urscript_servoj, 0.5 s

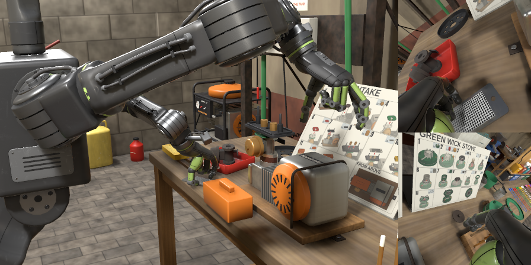R joints 117 35 -107 89 -104 98 -79, 562 -244 262, 0 0 -100, 60 -80 0, 96, tips 15 -9 124, 23 102 125, 6 103 125, -10 41 66, -21 39 60. L joints 67 43 -92 118 32 -93 107, 452 181 -2, 0 0 -100, -88 -48 0, 30, tips 15 -16 108, 16 -78 109, 6 -44 69, -10 -40 62, -21 -40 56. Torso joints 425. Base. Camera 6 -954 474, 35 90 -26, 93 -37 -4
servoj([2.0487, 0.6062, -1.8730, 1.5471, -1.8149, 1.7069, -1.3720]) # right
rq_move(0) # right
set_thumb([0.015, -0.009, 0.124]) # right
set_index([0.023, 0.102, 0.125]) # right
set_middle([0.006, 0.103, 0.125]) # right
set_ring([-0.010, 0.041, 0.066]) # right
set_little([-0.021, 0.039, 0.060]) # right
servoj([1.1774, 0.7528, -1.6014, 2.0605, 0.5517, -1.6280, 1.8609]) # left
rq_move(174) # left
set_thumb([0.015, -0.016, 0.108]) # left
set_index([0.016, -0.078, 0.109]) # left
set_middle([0.006, -0.044, 0.069]) # left
set_ring([-0.010, -0.040, 0.062]) # left
set_little([-0.021, -0.040, 0.056]) # left
set_torso([0.425])
set_base([0.000, 0.000, 0.0000])

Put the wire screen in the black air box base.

set_index([0.023, 0.103, 0.125]) # right
set_ring([-0.010, 0.041, 0.065]) # right
set_little([-0.021, 0.039, 0.059]) # right
servoj([1.1856, 0.7570, -1.5913, 2.0696, 0.5664, -1.6375, 1.8530]) # left
rq_move(184) # left
set_thumb([0.016, -0.018, 0.108]) # left
set_index([0.016, -0.076, 0.109]) # left
set_middle([0.006, -0.044, 0.066]) # left
set_ring([-0.010, -0.041, 0.060]) # left
set_little([-0.021, -0.041, 0.054]) # left
set_base([0.000, 0.000, -0.0005])
